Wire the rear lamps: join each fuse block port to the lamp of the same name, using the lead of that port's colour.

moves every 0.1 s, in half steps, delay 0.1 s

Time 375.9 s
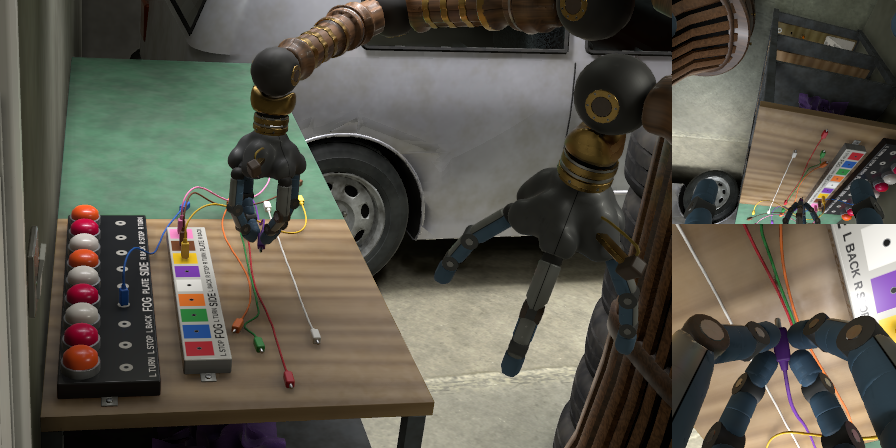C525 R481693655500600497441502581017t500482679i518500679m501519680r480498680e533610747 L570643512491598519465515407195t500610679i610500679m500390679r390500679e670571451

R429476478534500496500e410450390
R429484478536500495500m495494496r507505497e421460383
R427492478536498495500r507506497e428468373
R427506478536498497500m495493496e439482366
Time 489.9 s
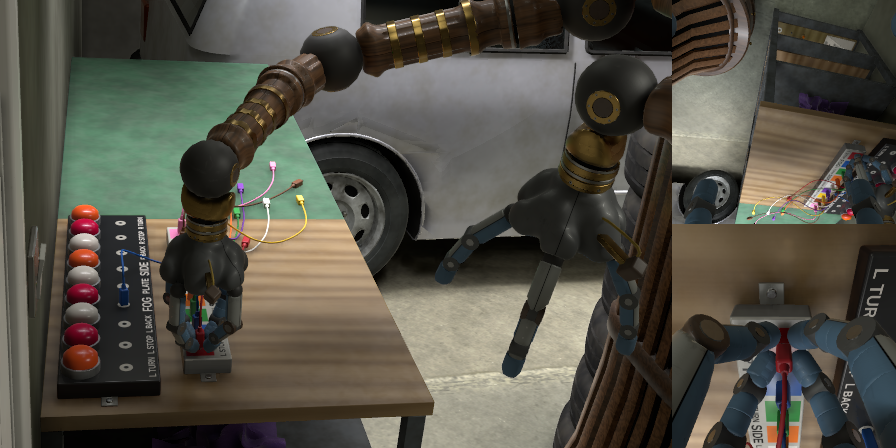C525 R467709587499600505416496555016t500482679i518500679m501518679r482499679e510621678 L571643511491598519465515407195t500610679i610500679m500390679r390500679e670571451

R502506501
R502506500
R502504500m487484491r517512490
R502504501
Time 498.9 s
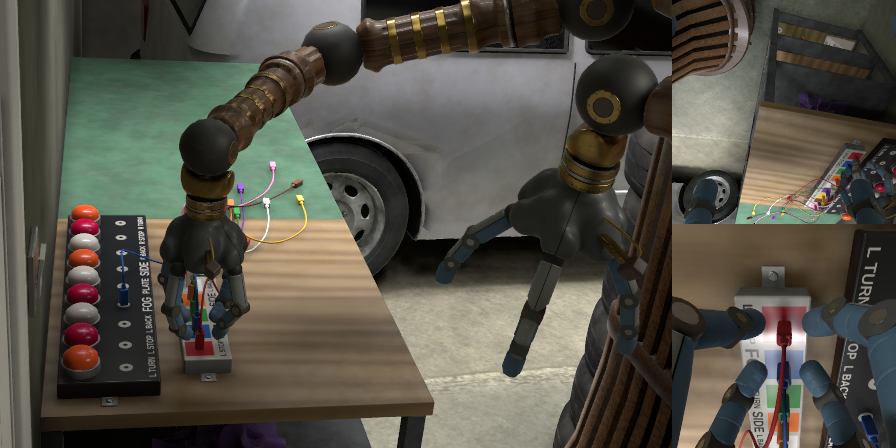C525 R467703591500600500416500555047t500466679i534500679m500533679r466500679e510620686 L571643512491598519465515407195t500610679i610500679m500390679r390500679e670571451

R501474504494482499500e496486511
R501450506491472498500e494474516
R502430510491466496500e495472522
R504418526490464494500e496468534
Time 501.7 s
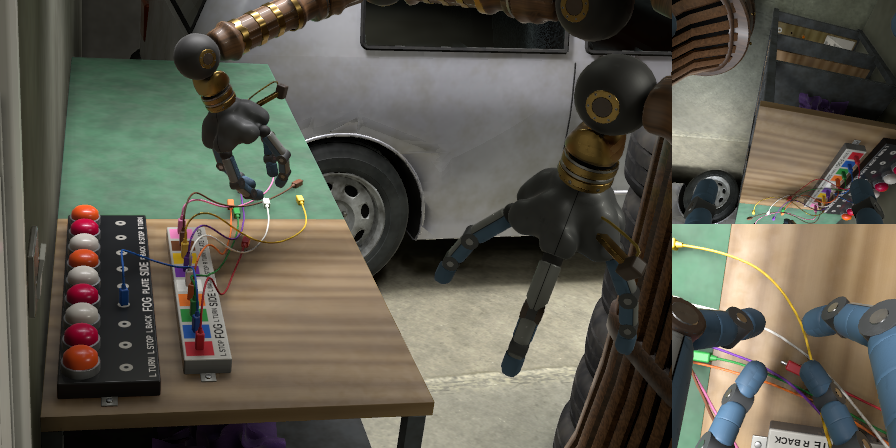C525 R484692711547586521474536410048t500466679i534500679m500533679r466500679e533596751 L571642512491598519465515407195t500610679i610500679m500390679r390500679e670571451

R517522597506464490500e512496514
R515522595508464492500e509494510
R514522593509464494500e514494515
R516522593509464494500e512492514
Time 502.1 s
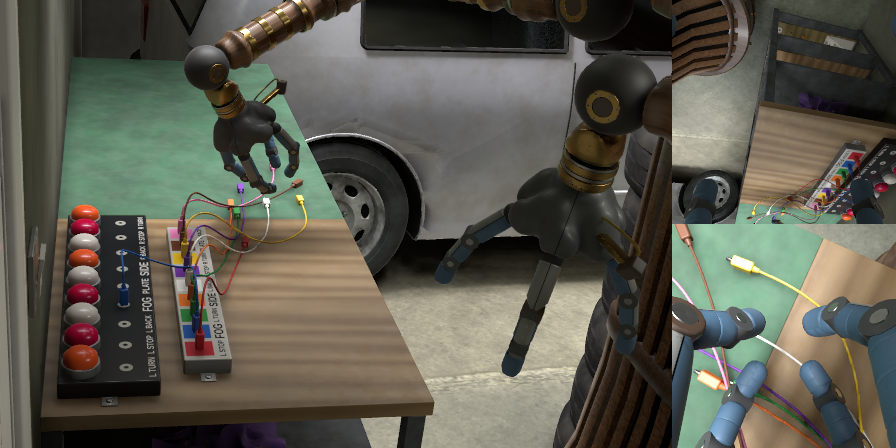C525 R486697733545581537501541409048t500466679i534500679m500533679r466500679e537595755 L571642512491598519465515407195t500610679i610500679m500390679r390500679e670571451

R517526588509464494500e514496515
R513524573509466494500e508496508
R511524555509468496500e513510511
R506520532508472498500e510514508
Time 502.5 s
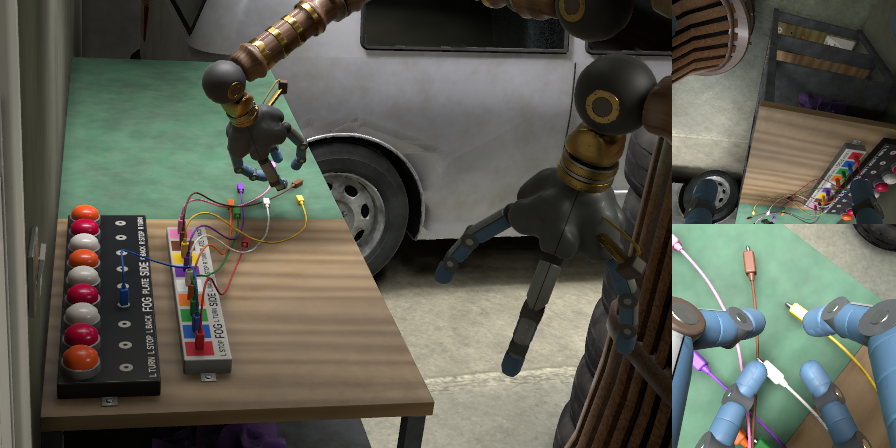C525 R489703752538576553527545415048t500466679i534500679m500533679r466500679e540594759 L571642512491598519465515407195t500610679i610500679m500390679r390500679e670571451

R505518511506482499500
R502508501504492499500
hold
R502498500
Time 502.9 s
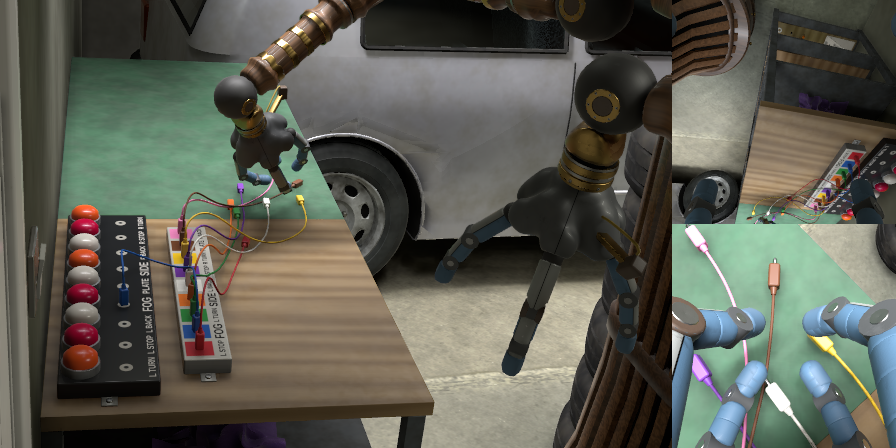C525 R489706755532574559537548420048t500466679i534500679m500533679r466500679e541596759 L571643512491598519465515407195t500610679i610500679m500390679r390500679e670571451

hold
R504500507t500503500i497500500m500497500r503500500
R517510537502500500500t500505500i495500500m500495500r505500500
R529522571504502499500t500505500i495500500m500494500
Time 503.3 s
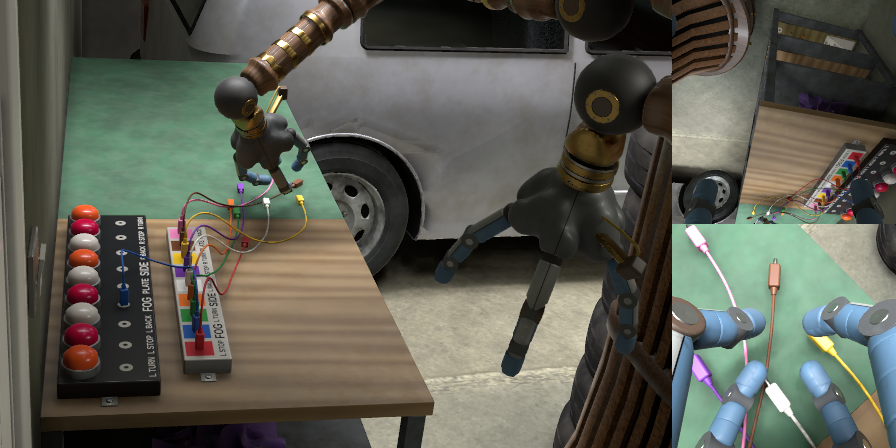C525 R490706756532574559537548420045t500468679i533500679m500532679r467500679e542596760 L571643512491598519465515407195t500610679i610500679m500390679r390500679e670571451

R536528588504504499500t500505500i494500500m500494500r505500500
R535530584503504497500t500505500i494500500m500494500r505500500e525510519
R527530561t500505500i494500500m500494500r505500500
R515526537t500505500i494500500m500494500r505500500
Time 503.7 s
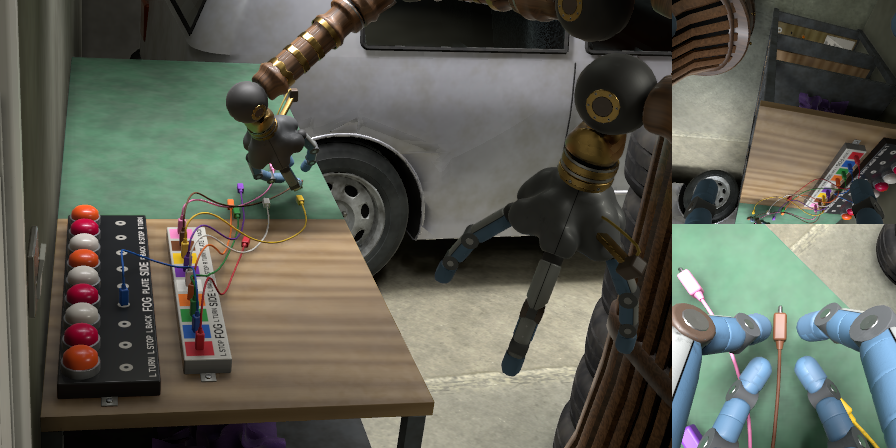C525 R497713774535571560536549421031t500474679i526500679m500525679r473500679e548599765 L571642512491598519465515407195t500610679i610500679m500390679r390500679e670571451

R508520515t500505500i494500500m500494500r505500500
R503512503t500505500i494500500m500494500r506500500
R501506498t500505500i494500500m500493500r501501500
Rt500505500i494500499m499499499
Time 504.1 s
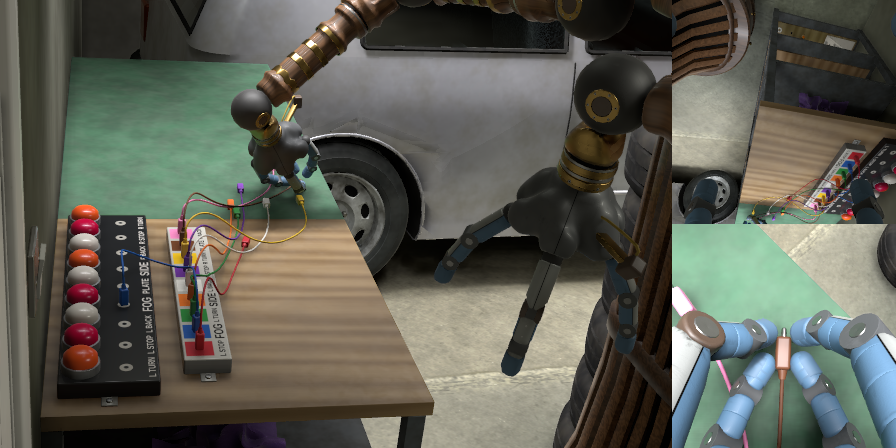C525 R498717777535571561536549421019t500481679i519500680m501519680r479498679e549601765 L571643512491598519465515407195t500610679i610500679m500390679r390500679e670571451

Rt500505500i493500499
Rt500506499i494500499r498503500
Rt500506500i495500500
Rt500505500i495500500
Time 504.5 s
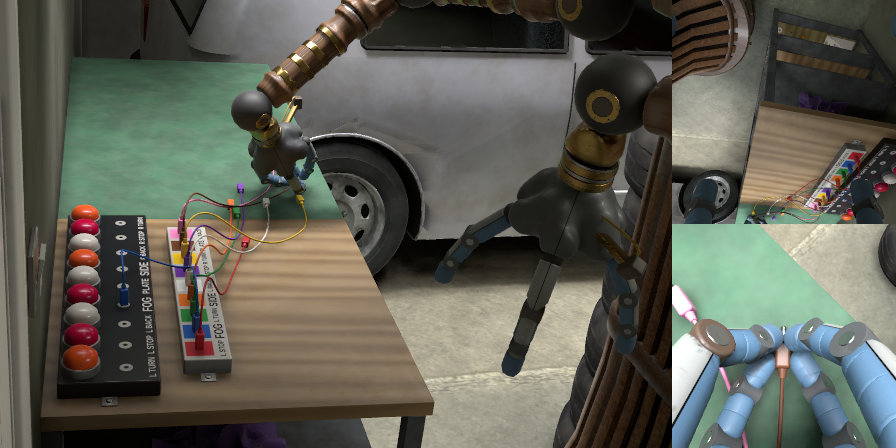C525 R498717777535571561536550421012t500487679i512500679m502519679r479497678e549601765 L571643512491598519465515407195t500610679i610500679m500390679r390500679e670571451

Rt500505500i494500500
Rt500502498i496499498m499497499r501503500
Rt500504497i495499496m499495498r503503499
R502492500499498502500t500502497i497498496
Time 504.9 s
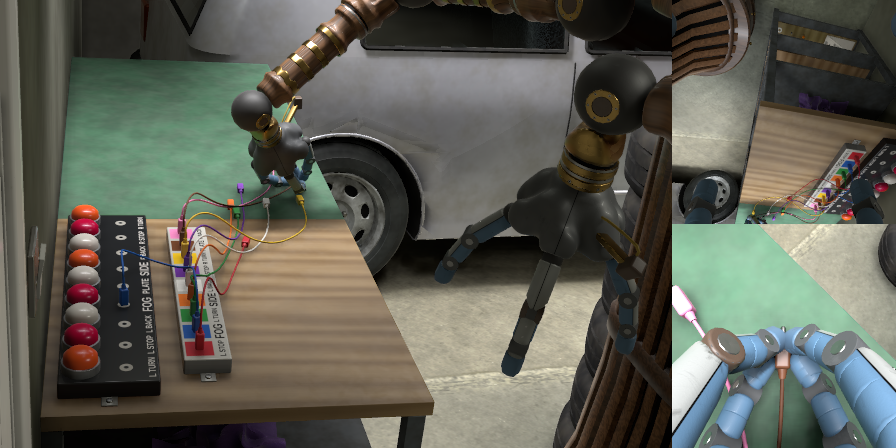C525 R498717777535571561536550421009t500489679i510502680m501519679r479497678e549601765 L571643512491598519465515407195t500610679i610500679m500390679r390500679e670571451

R501480498493496506500t500497499i502498498m498498499r503503500
R502456491487494507500t500493500i506498500m498500500r503502501
R504434483485494508500t500493500i507498500
R502416467483494508500t500496501r504502500e531434526
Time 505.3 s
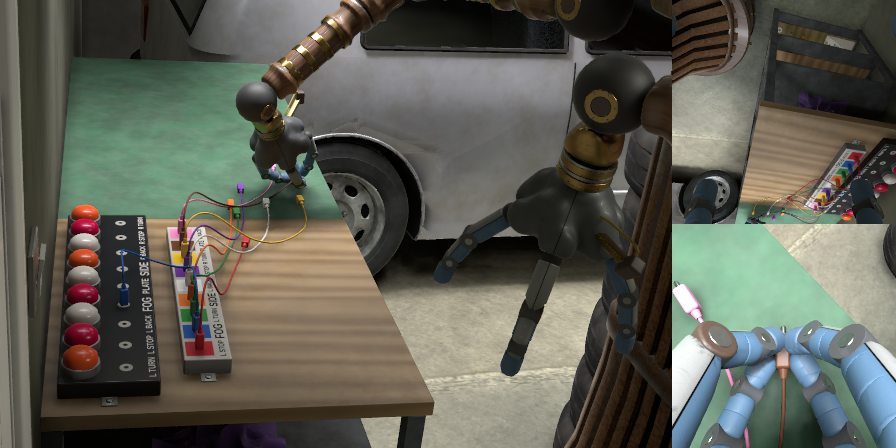C525 R498711776530576557537546419014t500485678i514500678m502519679r479498680e555593770 L570642512491598519465515407195t500610679i610500679m500390679r390500679e670571451

R503412452481492509500r504502499e532430521
R504416437481492509500m497498499r505502498
R507424424483494508500m497497499r505503498
R509434416483494506500
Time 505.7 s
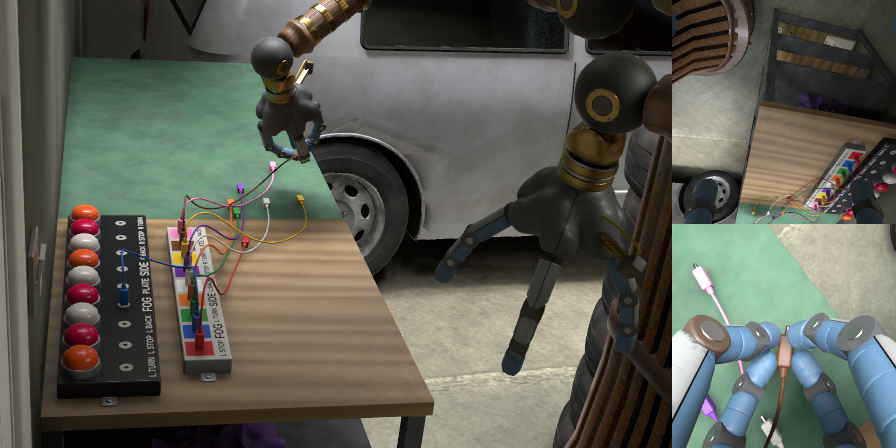C525 R498693764521585548539538416017t500483679i518500678m502520679r480499680e562580775 L571642512491598519465515407195t500610679i610500679m500390679r390500679e670570451

R505442410481494507500m496496499r505503498
R504450406481494507500r505503497e504476499
R506456404481492505500m496495498e500482498
R503462401481492505500m496494497r505504497e493496496
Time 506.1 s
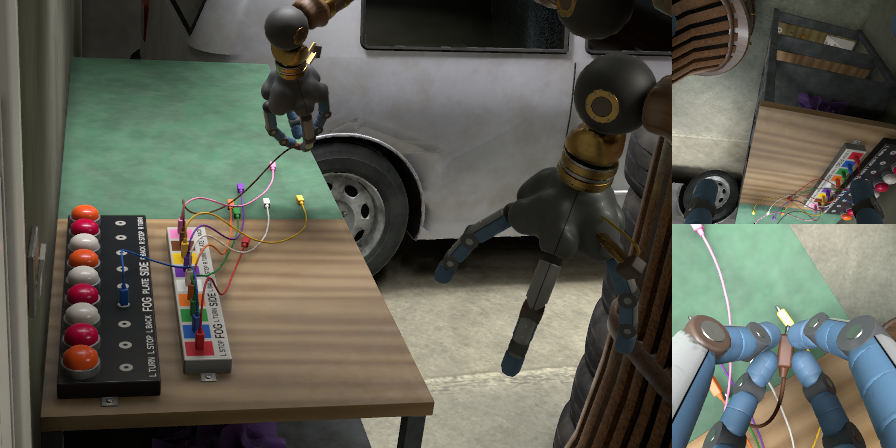C525 R499681744514591538542530414018t500483679i518500678m501520680r481499680e564574775 L571643512491598519465515407195t500610679i610500679m500390679r390500679e670571451

R499466400481494505500m495494497e488500495
R496472398481494505500m495494497e479506489
R492474397481492505500m495493496r506504497e477510489
R487476396479492505500e472510484
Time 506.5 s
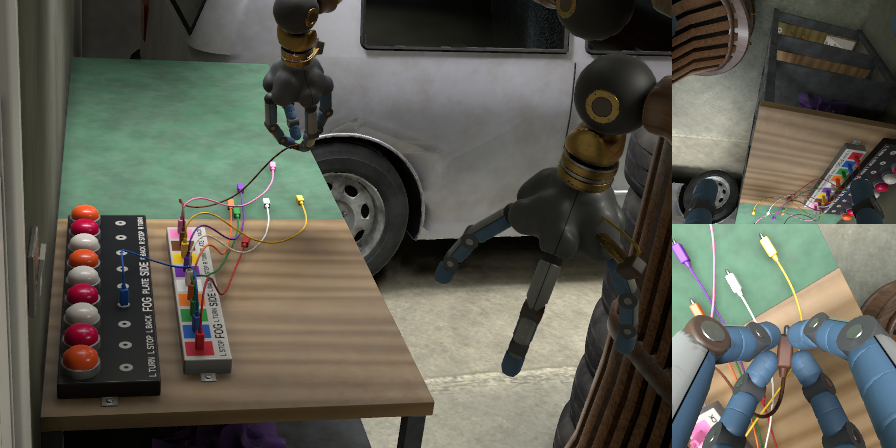C525 R498674721508596526546520413017t500483679i518500678m501520680r481499679e561575774 L571642512491598519465515407195t500610679i610500679m500390679r390500679e670570451

R485480397479494505500r506505497
R482482399481494505500m494493497
R474484401481492505500r507505497
R468488403481492505500m494492496e456522471
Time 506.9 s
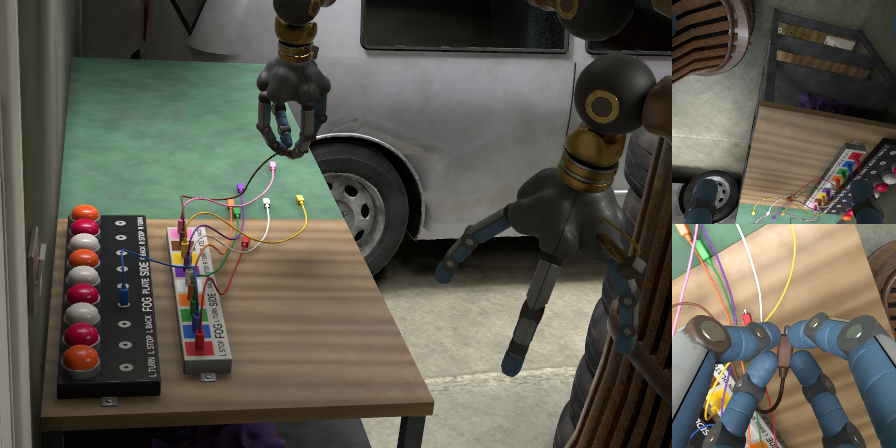C525 R493670698503599512550509414017t500483679i518500678m501520680r481499679e553579769 L571643512491598519465515407195t500610679i610500679m500390679r390500679e670571451

R463490404481492505500r507506497
R455492408481492505500r507506496
R450496411479494505500m494491496r508506496
R443500415479492505500e456534461
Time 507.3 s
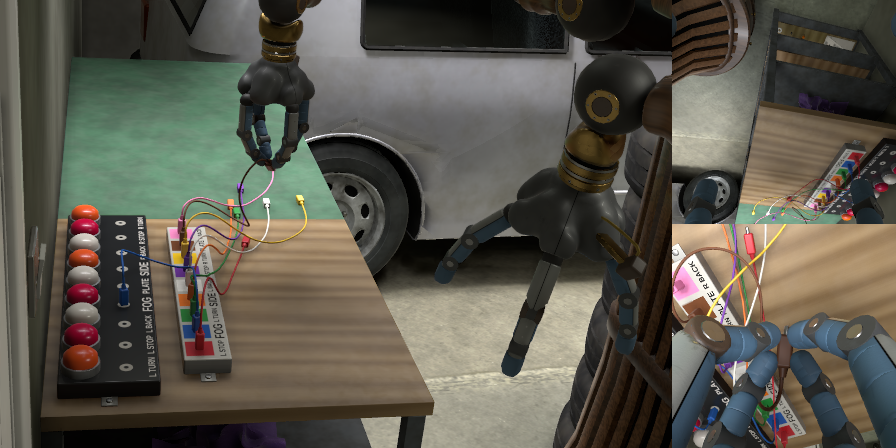C525 R483669677500600498555499417017t500483679i518500678m501519680r481499679e543585761 L571643512491598519465515407195t500610679i610500679m500390679r390500679e670571451

R438504420481492505500m493491496e455534457
R431508426481492505500m493491495r508507496e456538455
R426516431481492505500e460548454
R422522439479494505500r509507495e462548452
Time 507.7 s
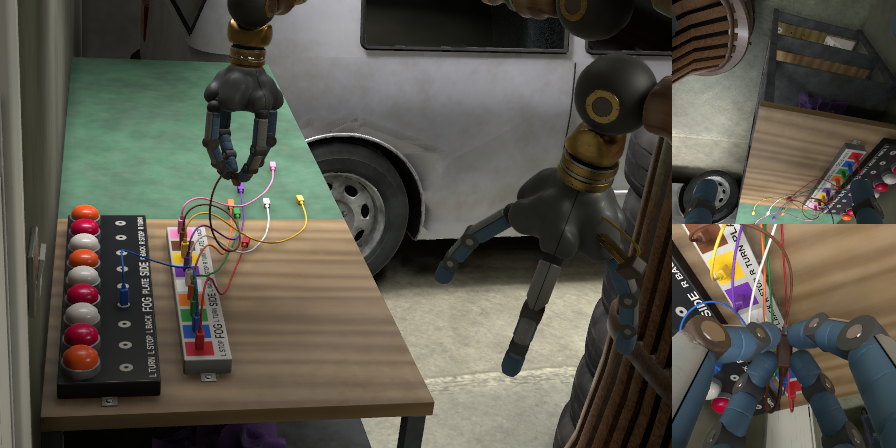C525 R469670659498599484560488421016t500483679i518500678m501519680r481499679e533593751 L571643512491598519465515407195t500610679i610500679m500390679r390500679e670570451

R417526446479494505500m492490495e463548449
R415534455481492505500e467552448
R415542461481492505500m492490494r510508495e470558445
R417554471480494503500e474564443
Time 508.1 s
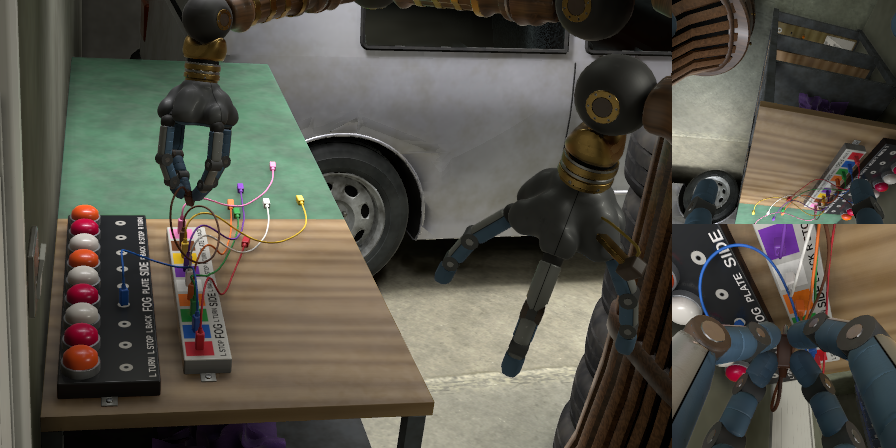C525 R450676647498595469565478427016t500483679i518500678m501519679r481499679e525603740 L571643512491598519465515407195t500610679i610500679m500390679r390500679e670571451

R421564478480494503500e477566440
R433576485481494505500e484568442
R444582491481494505500e491568445
R463580499481494505500m491489494r511509494e497568453
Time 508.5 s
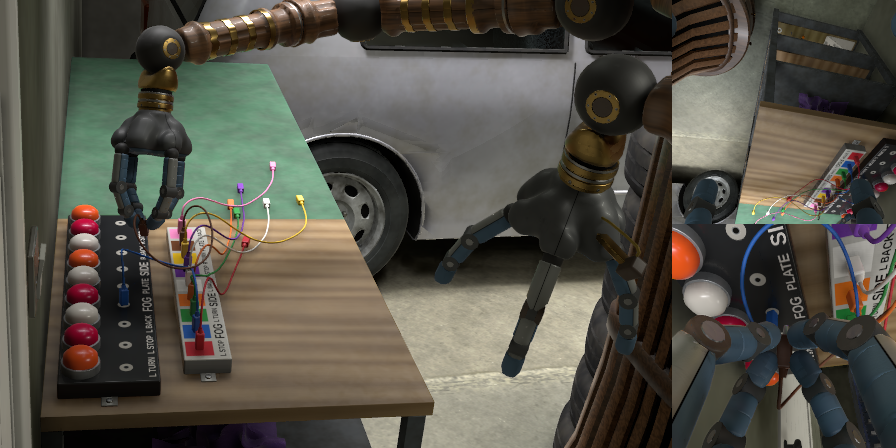C525 R434691641500589455569468435016t500483679i518500678m501519679r481499679e521617727 L571643512491598519465515407195t500610679i610500679m500390679r390500679e670570451

R478572503482494502500e503560460
R491554504486496501500e503542470
R499534504490498502500
R501516504495500503500r512509494
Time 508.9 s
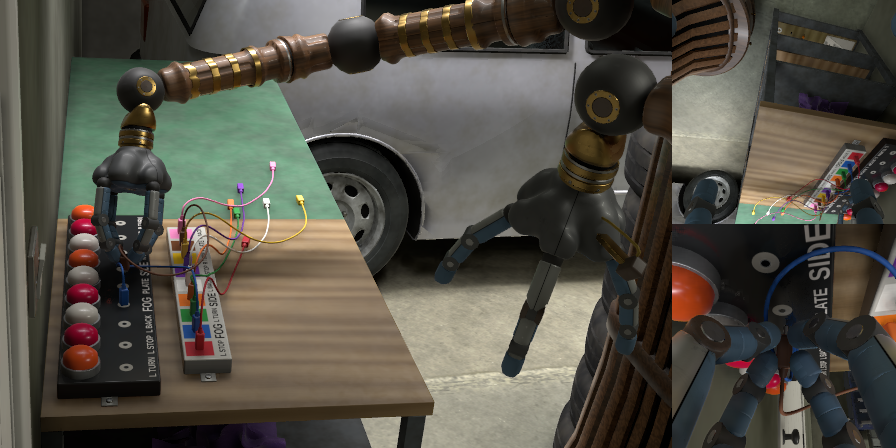C525 R429705640502583444572460443016t500483679i518500678m501519679r481499679e522627721 L571643512491598519465515407195t500610679i610500679m500390679r390500679e670571451

hold
Rm490488494
R502498501500500500500r512510494
hold
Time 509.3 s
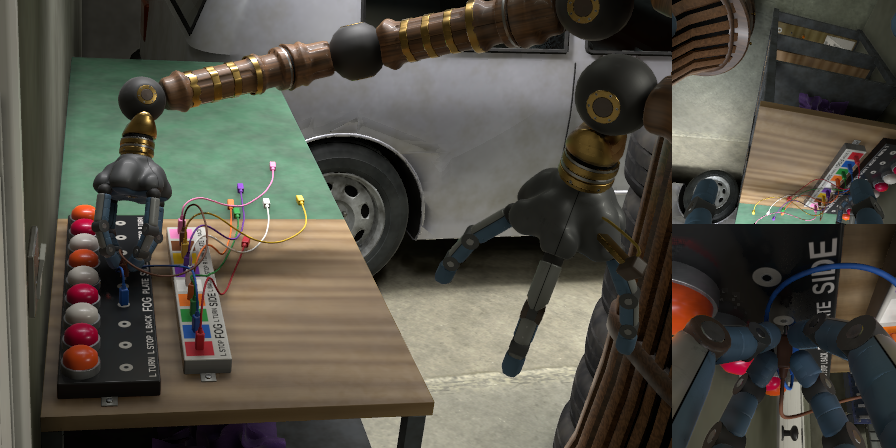C525 R429706640501582443572460443016t500483679i518500678m501519679r481499679e523628722 L571643512491598519465515407195t500610679i610500679m500390679r390500679e670571451

Rr513510493
Rm490487493
R500500500
R497502497498498500500r514509493
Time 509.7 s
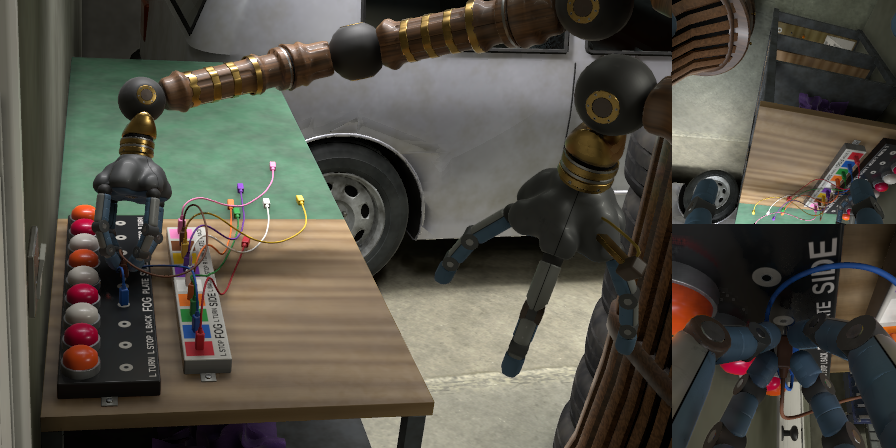C525 R429706640501582443572460444017t500483679i518500678m501519679r481500680e522628721 L571643512491598519465515407195t500610679i610500679m500390679r390500679e670571451

R499504494r514510492
R501506494m490486492
R501506496m489486492r514510492
R503504495
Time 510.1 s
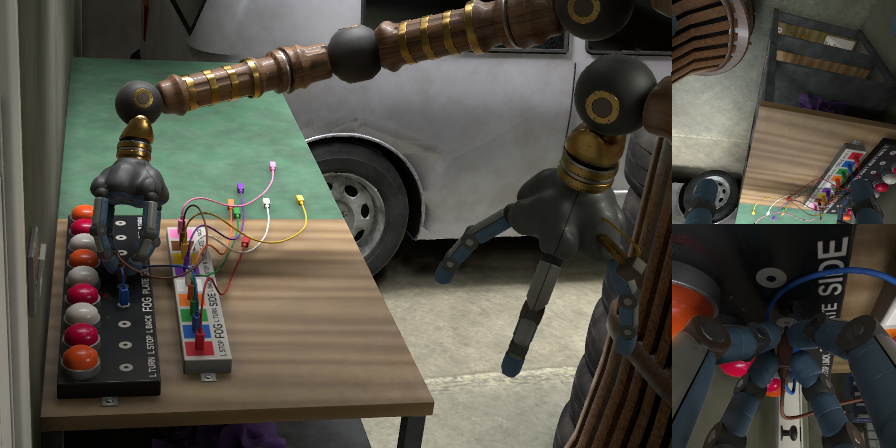C525 R428708638502582443573459445017t500483679i518500678m501519679r481500679e522629719 L571643512491598519465515407195t500610679i610500679m500390679r390500679e670571451

R503504497
R502504500m489485492r515510492
R502504501502500500500
R503504505506500499500m489485491
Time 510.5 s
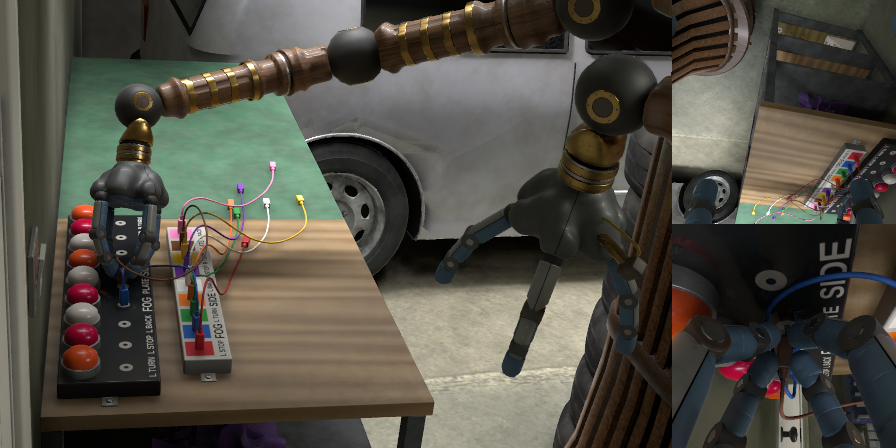C525 R428709638502582443573460444017t500483679i518500678m501519679r481500679e522629718 L571643512491598519465515407195t500610679i610500679m500390679r390500679e670571451

R502502508512500499500r515510491
R503502512517500502500m489484491
R505500511523500503500m489484491r516510491
R504498507529500501500
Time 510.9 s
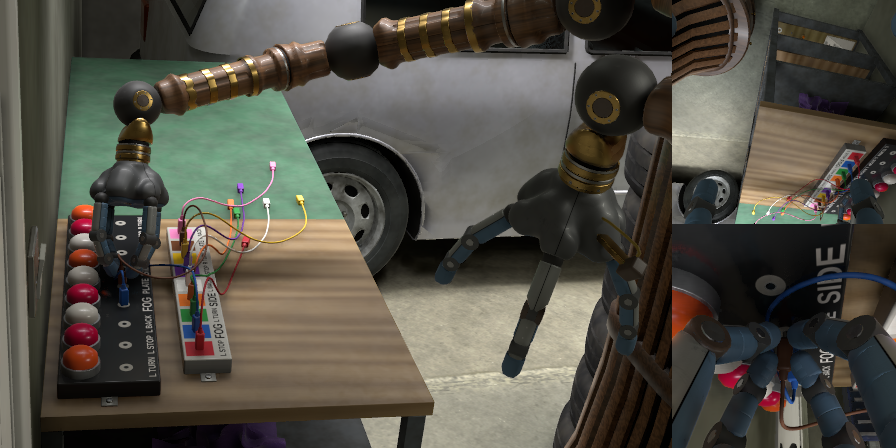C525 R429709640501588453573467440017t500483679i518500678m500519679r481500679e520625718 L571643512491598519465515407195t500610679i610500679m500390679r390500679e670571451

R504496501531500501500e470456470
R503494497531500501500
R503494497531500501500m489483491
R503494497533500500500
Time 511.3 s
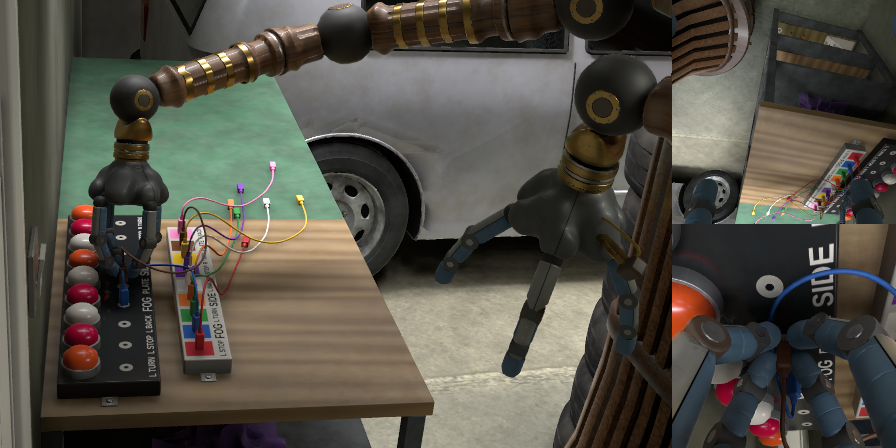C525 R429709640501597474573482434016t500483679i518500678m500519679r481499679e515617713 L571643512491598519465515407195t500610679i610500679m500390679r390500679e670571451

R501494498531500501500m489483490r516511491
R501494496525498500500
R502496500518500500500r517511491
R502498501511500502500m488482490
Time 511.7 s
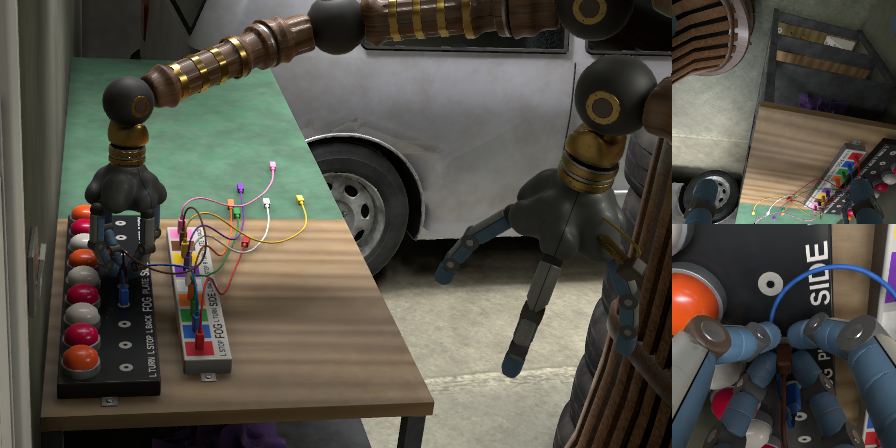C525 R429708640501600493573494432016t500483679i518500678m500519679r481500679e511611704 L571643511491598519465515407195t500610679i610500679m500390679r390500679e670571451

R503498503m488482489r517511490
hold
Rr518511490
hold
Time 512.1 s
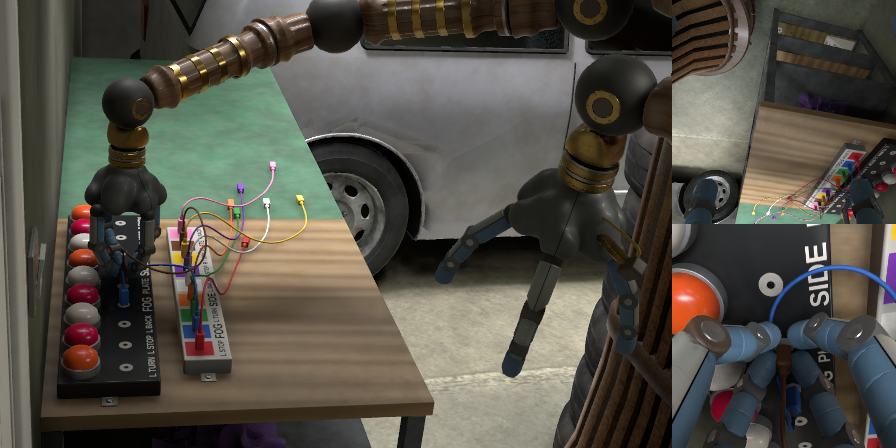C525 R429708640500600494573496432016t500483679i518500678m500519679r481500679e510611704 L571643512491598519465515407195t500610679i610500679m500390679r390500679e670570451

Rr518511490
R500500502m489481489r518511489
R500500498
R501502498
R504502499m488481488r518512489
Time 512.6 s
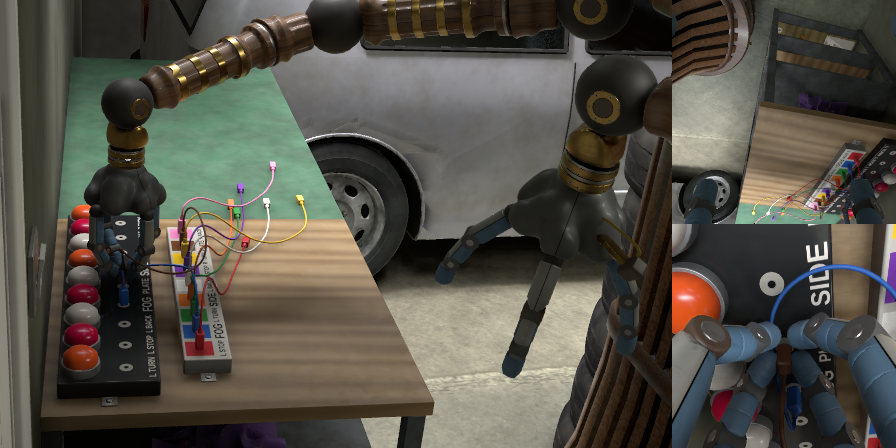C525 R429708639500600494573496432016t500483679i518500678m501519679r482499679e510611703 L571643511491598519465515407195t500610679i610500679m500390679r390500679e670571451

R504504501r518512489e498498492
R505504503m488481488
R503504503
R501506504r518513489
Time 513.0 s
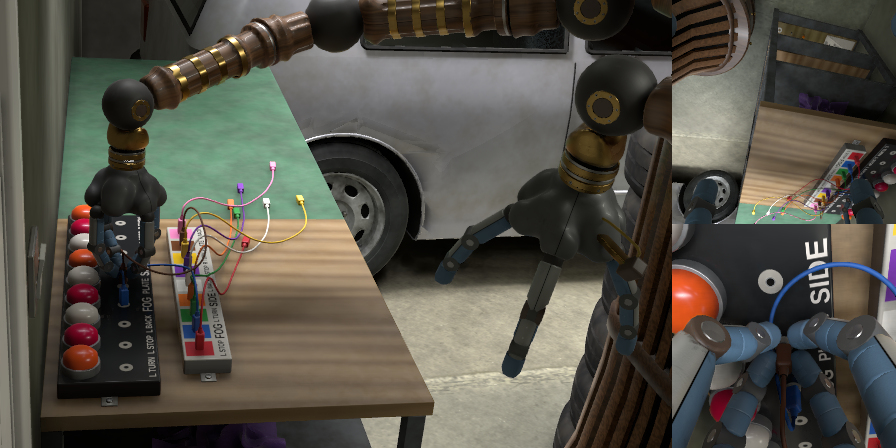C525 R429708639500600494573496432015t500483679i518500678m501518679r482499679e510610704 L571643512491598519465515407195t500610679i610500679m500390679r390500679e670571451

R501506506m487481489
R501506506r518514489
R501508506
hold
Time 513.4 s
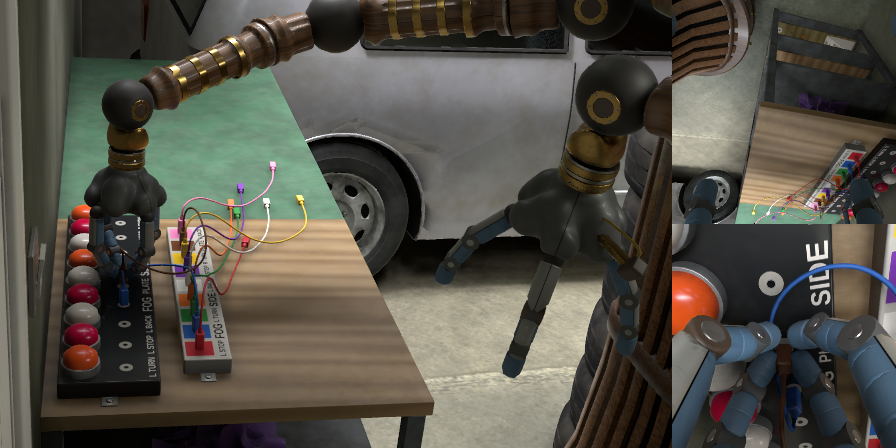C525 R429708639500600494573496432015t500483679i518500678m501518679r482499679e510611703 L571643511491598519465515407195t500610679i610500679m500390679r390500679e670571451

R503510503m486481489
R503510503
R503510503r518515490
hold
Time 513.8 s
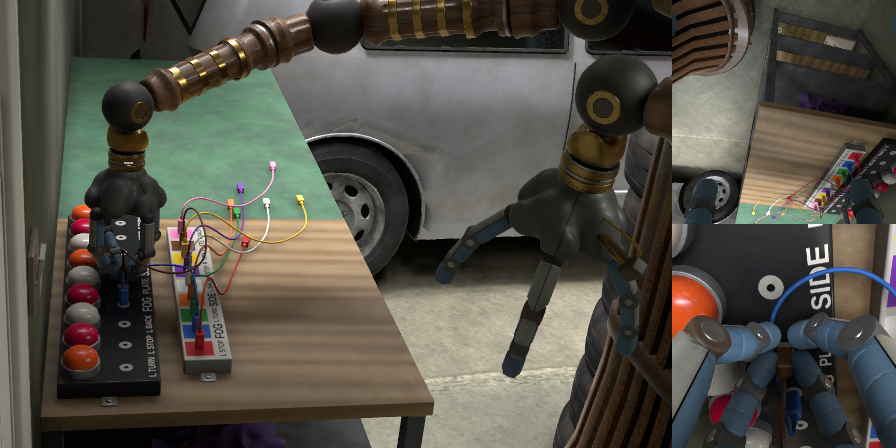C525 R429710640500600494573496432016t500483679i518500678m501518679r482499678e510611703 L571643512491598519465515407195t500610679i610500679m500390679r390500679e670571451

R504504501m485481489
R502504500r518515489
R502504500
hold
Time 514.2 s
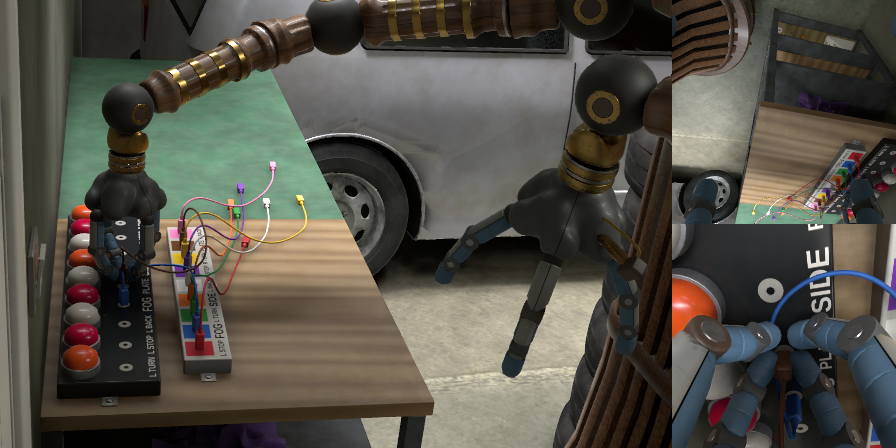C525 R429710640500600494573496432015t500483679i518500678m501518679r482499679e510612703 L571643512491598519465515407195t500610679i610500679m500390679r390500679e670571451

Rr518516489
hold
hold
R504506499m484481488
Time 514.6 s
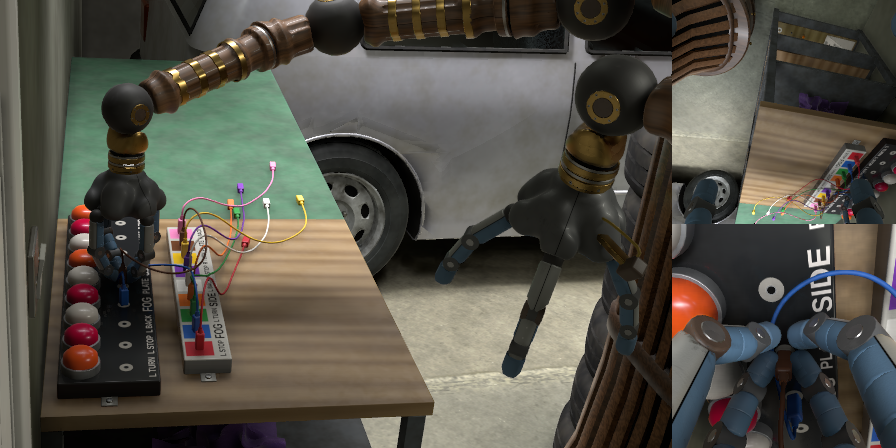C525 R429710640500600494573496432016t500483679i518500678m501518679r482499679e510612703 L571643512491598519465515407195t500610679i610500679m500390679r390500679e670571451

Rr518516488
hold
R502502501
hold
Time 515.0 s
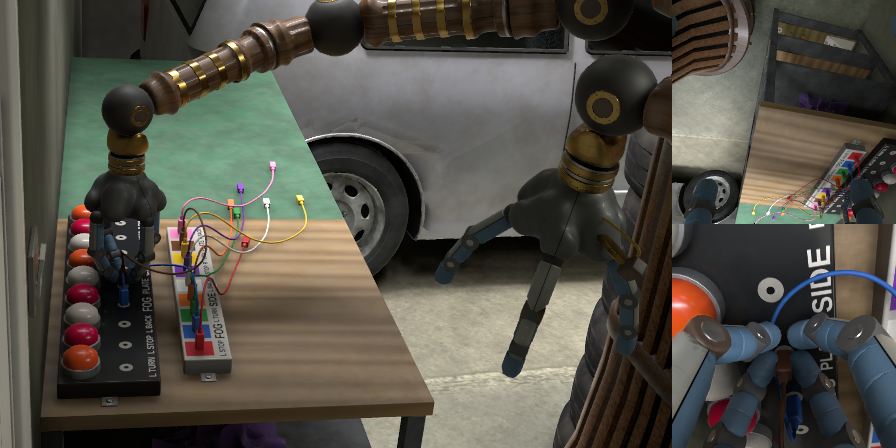C525 R429711640500600495573496432016t500483679i518500678m501518679r482499679e510612703 L571643511491598519465515407195t500610679i610500679m500390679r390500679e670571451

Rr519517488
Rm484481488
hold
Rt500497500i502500501m483483489r516517489
R503502503t500495500i504500501m483486489r514517489
R501502506i504500500m483487489r513517489
R501502506r513516489
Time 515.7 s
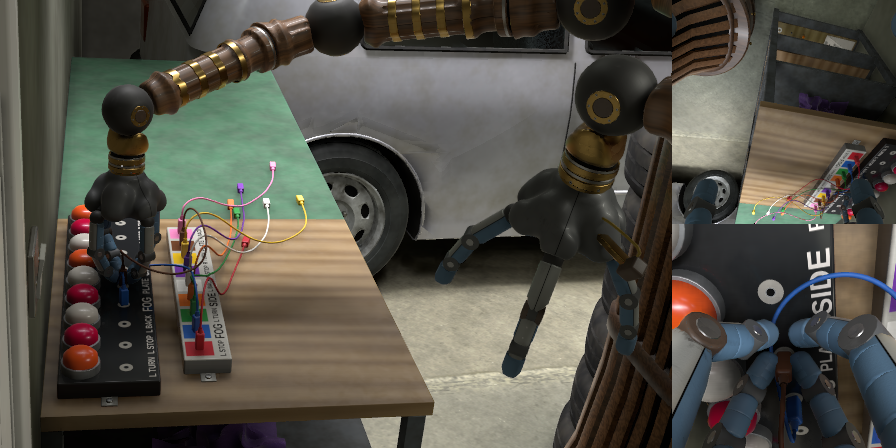C525 R429711640500600495573496432022t500478679i521500679m499520678r480501678e510612703 L571643512491598519465515407195t500610679i610500679m500390679r390500679e670571451

R503500503m485486490
Rr514514490
Rr514513491
Rm487486491
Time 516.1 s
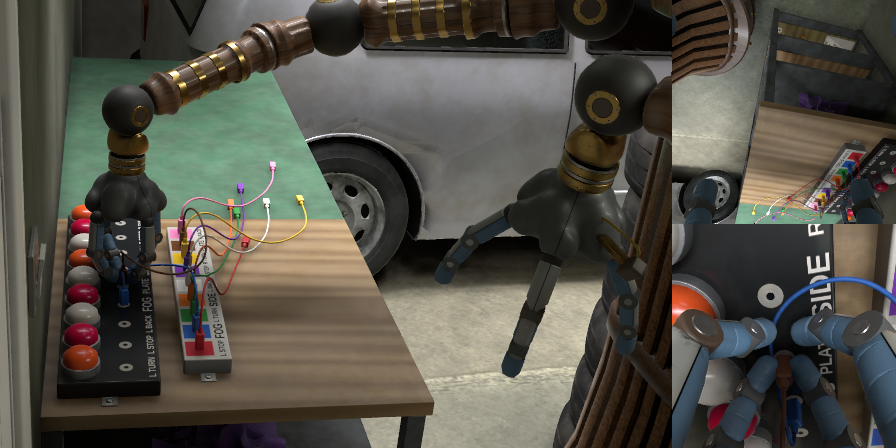C525 R429711641500600495573496432024t500478679i522500679m498521678r478502677e511612703 L571643512491598519465515407195t500610679i610500679m500390679r390500679e670571451

Rr514512492
Rm487486492
Rm488486492r514512493
Rt500497500i503500500m488490493r511511493
R501498504t500495500i505500500m488492493r508511494
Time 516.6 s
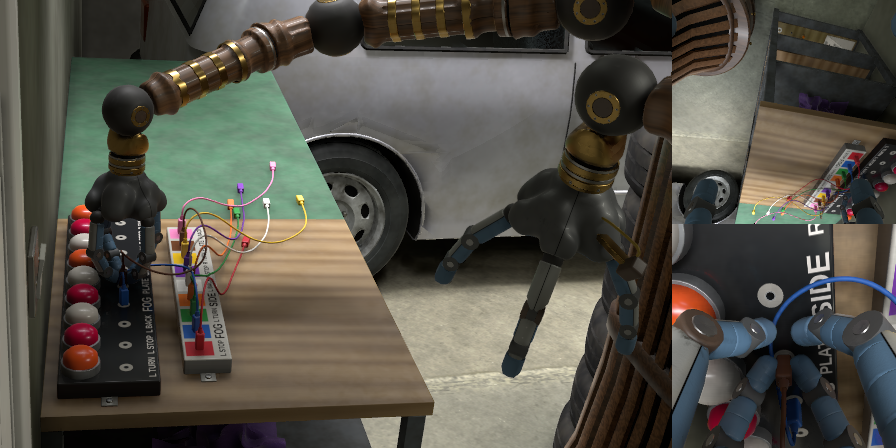C525 R429711641500600495573496432024t500478679i522500679m498521678r478502678e511612703 L571643512491598519465515407195t500610679i610500679m500390679r390500679e670571451

R501498506t500496500m489493494
R501498506m490493495r507510495
R503498503m491493495r507508495
R503498503m492493495
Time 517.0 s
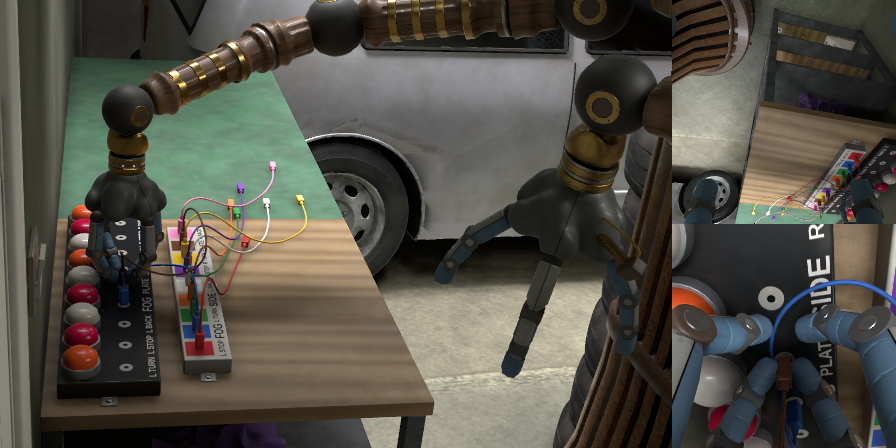C525 R429711641500600495573496432031t500473679i527500679m496524677r476504677e511612704 L571643512491598519465515407195t500610679i610500679m500390679r390500679e670571451

Rm493493496r507506496
Rm494493497r507506497
Rm494494497r506505497
Rm495494497r506504497
Rm496495498r506503498
Rt500497500i503500500m497498498r502503498
Rt500495500i504500501m497501499r499502499
R503498503t500496500i504500500m498502499r498501499
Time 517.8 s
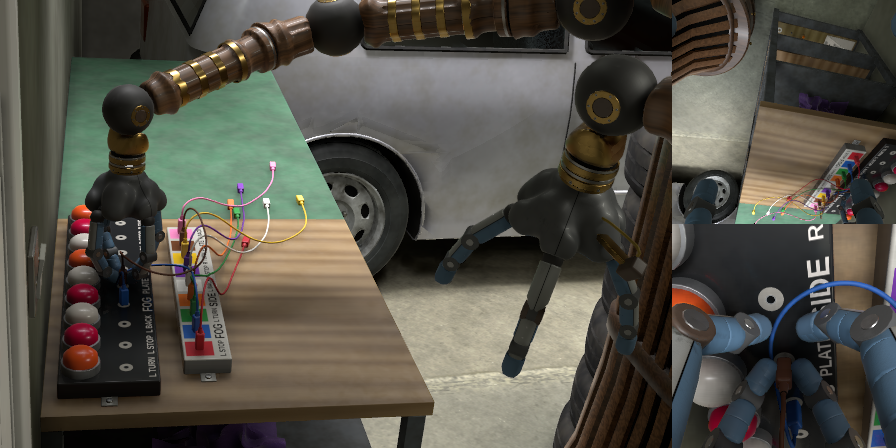C525 R429711641500600495573496432035t500471679i529500679m496525677r475504677e511612704 L571643512491598519465515407195t500610679i610500679m500390679r390500679e670571451

Rm499503499r498500499
R501498504m500503500r498500500
Rm500503501r497499500
Rm504503502r497497501
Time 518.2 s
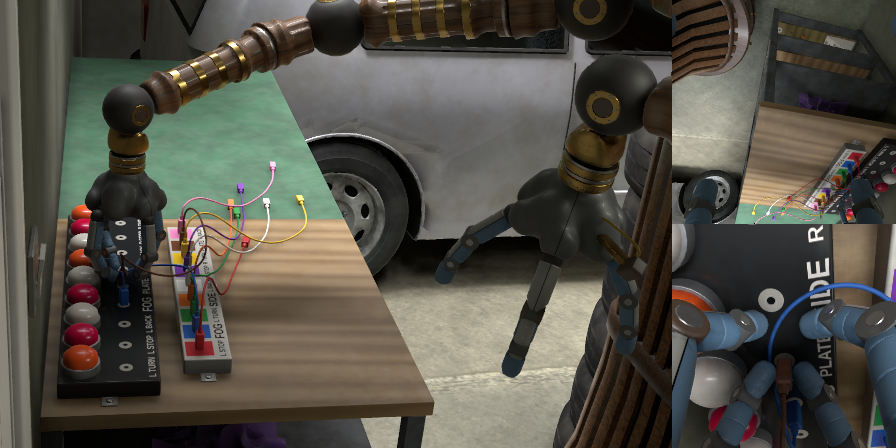C525 R429711642500600495573496432040t500469679i531500679m495529677r472504677e511612704 L571643512491598519465515407195t500610679i610500679m500390679r390500679e670571451

Rr497496502
Rm504502501
Rm502501501
Rr498498501
